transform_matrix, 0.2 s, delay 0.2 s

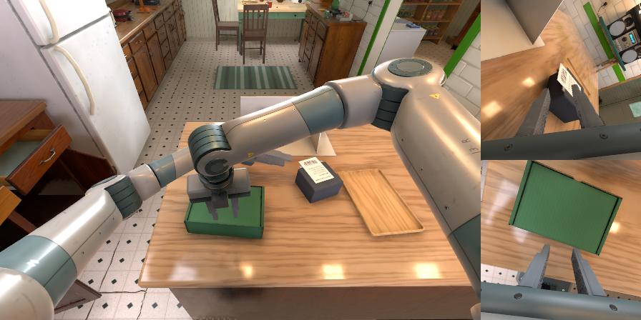R 450 67 153, 14 -3 -99, 18 -98 5, 42. L 719 -118 97, 10 -94 -32, -35 -34 87, 42. Base. Camera 139 7 660, 71 5 -70, 7 -100 0
right matrix: 0.974 0.180 0.138 0.450 0.185 -0.982 -0.027 0.067 0.131 0.052 -0.990 0.153; gripper: 0.042
left matrix: 0.930 -0.354 0.095 0.719 -0.032 -0.336 -0.941 -0.118 0.365 0.873 -0.324 0.097; gripper: 0.042
base: 0.000 0.000 0.000

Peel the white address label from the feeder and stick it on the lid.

right matrix: 0.991 -0.017 0.132 0.450 -0.018 -1.000 0.004 0.066 0.132 -0.006 -0.991 0.151
left matrix: 0.911 -0.399 0.105 0.734 0.032 -0.185 -0.982 -0.146 0.411 0.898 -0.156 0.084
